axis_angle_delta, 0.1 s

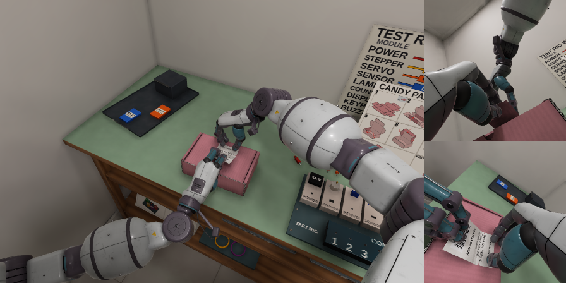R 783 1 896, -1 0 -100, 23 97 -1, 26, tips 22 34 153, 30 81 155, 6 81 154. L 686 -3 915, 95 -2 -32, -32 1 -95, 0, tips 21 -47 153, 30 -66 155, 6 -66 154. Base. Camera 181 -178 1558, 64 26 -72, 39 -92 1

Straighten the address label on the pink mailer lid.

right position: 0.0 0.0 -0.7; rotation: 0.22 -0.07 0.97 0.2; gripper: 2.6; thumb: -0.2 0.1 0.0; index: 0.0 0.2 0.1; middle: 0.0 0.1 0.0
left position: 0.1 0.0 0.0; gripper: 0.1; thumb: 0.0 0.0 0.0; index: 0.0 -0.2 0.0; middle: 0.0 -0.2 0.0
base: 0.0 0.0 0.0
